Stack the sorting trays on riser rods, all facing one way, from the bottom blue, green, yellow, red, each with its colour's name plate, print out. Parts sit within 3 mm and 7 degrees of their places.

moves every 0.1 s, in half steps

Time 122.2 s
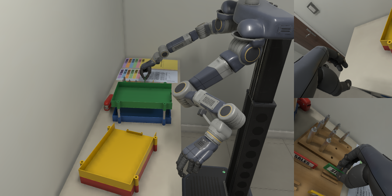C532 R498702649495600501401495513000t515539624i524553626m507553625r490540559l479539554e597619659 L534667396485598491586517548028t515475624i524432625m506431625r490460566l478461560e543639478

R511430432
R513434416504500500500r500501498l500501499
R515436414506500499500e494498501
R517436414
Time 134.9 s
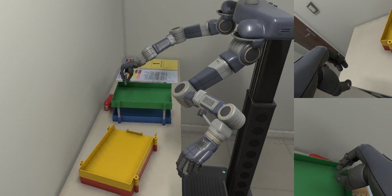C532 R469670578484598509413482545006t516534624i524555625m507556626r490543557l478542552e549618624 L534667396485599491586517548028t515475624i524432625m506431625r490460566l478461560e543640478

R479494398500492498500e463494417
R479494398498492498500e466490413
R481496397498490500500e470488411
R479494400500490502500e478488408
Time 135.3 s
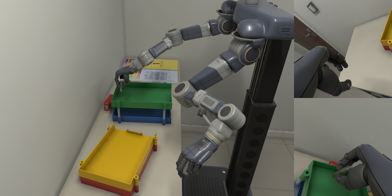C532 R463670552485599507409483539006t516534624i524555625m507556626r490543557l478542552e542616605 L534667395485598491586517548028t515475624i524432625m506431625r490460566l478461560e543639478

R482496405500492500500t500508497e484490405
R489508433t500509497i499496499m499495498e494496428
R494516464498498500500t500510497l500500499
R499512488i499495498
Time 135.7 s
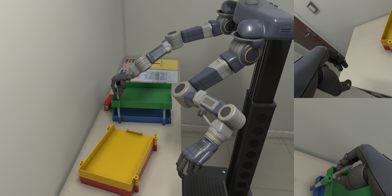C532 R460672539485599507408484536006t515535624i524555625m506556626r490543557l478542551e540615590 L534667395485599491586517548028t515475624i524432625m506431625r490460566l478461560e543639478

R502504500m500495498r500501499
hold
Rt500507498i499498499m500496498
hold
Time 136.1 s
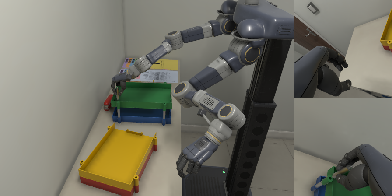C532 R460672539485599506408484536006t515534624i524554625m506556626r490543556l478542551e540615589 L534667396485599491586517548028t515475624i524432625m506431625r490460566l478461560e543639478

Rr500499501l501500501
R502500502i499497499
R502504502502500500500
R502508502504500498500
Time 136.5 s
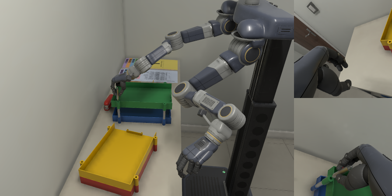C532 R460673539485599507408484536006t515534624i524555625m506556625r490542557l478542552e540615589 L534667395485599491586517548028t515475624i524432625m506431625r490460566l478461560e543639478

R502510500504500498500
R502510500504500500500i499496499
R502512502
R504516504
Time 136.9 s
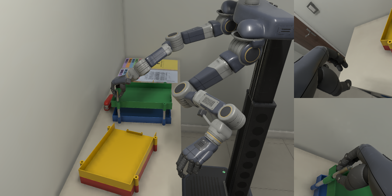C532 R460676538486599510408484536006t515534624i524555625m506556625r490542557l479542552e541616586 L534667395485599491586517548028t515475624i524432625m506431625r490460566l478461560e543639478

R504518504r500500499
R502514502
hold
hold
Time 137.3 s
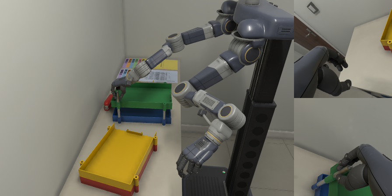C532 R460678538486599510408483536006t515534624i524555625m506556625r490542557l479542552e541617585 L534667395485598491586517548028t515475624i524432625m506431625r490460566l478461560e543639478

Rt501508498
Rt501509497m500495498l500500499
Rt500505499i499498499m500498499
R502500502t500499500i500499500m500499500l500500501
R502498502t500498500i500502500m500501500l500500501
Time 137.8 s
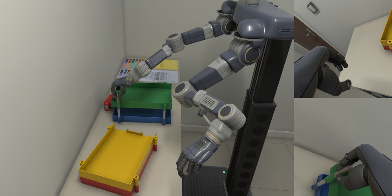C532 R460678538486599510408483536007t515533624i524555625m506557626r490542556l478542552e541617585 L534667395485599491586517548028t515475624i524432625m506431625r490460566l478461560e543639478

Rt500497500i500503500m500503500
R502494504t500497500i500504500m500504500
R502486504t500493500i500510500m500509500r500499502l500500501
R502474504t500496500r500497503
